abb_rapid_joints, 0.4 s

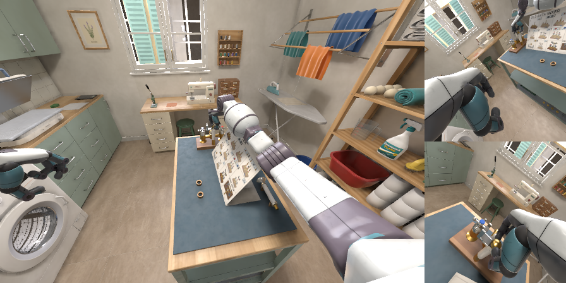R joints 73 15 -34 47 37 -66 2, 983 -190 188, -1 -1 -100, 98 20 -1, 8, tips 24 36 133, 27 76 134, 9 54 89. L joints 100 96 -85 130 83 -60 19, 484 421 343, -1 0 -100, -95 30 1, 17, tips 24 -32 133, 25 -85 135, 8 -54 93. Torso joints 560. Base. Camera 126 -16 706, 79 -15 -59, -18 -98 0
T_ROB_R: MoveAbsJ [72.9,14.7,-34.3,47.1,36.5,-65.9,1.7], vmax, fine, tool0;
T_ROB_R: g_MoveTo 8.3;
T_ROB_R: Set_thumb [23.8,36.3,132.5];
T_ROB_R: Set_index [26.6,76.5,134.5];
T_ROB_R: Set_middle [9.0,53.6,89.2];
T_ROB_L: MoveAbsJ [100.1,96.1,-85.1,129.7,83.1,-59.7,18.5], vmax, fine, tool0;
T_ROB_L: g_MoveTo 16.9;
T_ROB_L: Set_thumb [24.4,-32.1,133.0];
T_ROB_L: Set_index [25.4,-84.6,135.0];
T_ROB_L: Set_middle [8.5,-54.2,92.6];
Set_torso [560.4];
Set_base [0.0,0.0,0.0];

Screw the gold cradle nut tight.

T_ROB_R: MoveAbsJ [72.7,11.7,-38.1,49.3,14.5,-75.9,43.6], vmax, fine, tool0;
T_ROB_R: g_MoveTo 0.0;
T_ROB_R: Set_thumb [25.9,49.3,127.7];
T_ROB_R: Set_index [28.9,63.6,129.5];
T_ROB_R: Set_middle [9.0,54.0,82.8];
T_ROB_L: MoveAbsJ [99.9,96.1,-85.2,129.7,83.0,-59.7,18.6], vmax, fine, tool0;
T_ROB_L: g_MoveTo 17.3;
T_ROB_L: Set_thumb [24.5,-32.7,133.4];
T_ROB_L: Set_index [25.2,-85.0,134.6];
T_ROB_L: Set_middle [8.5,-54.0,92.3];
Set_torso [561.3];
Set_base [-0.1,0.0,0.0];
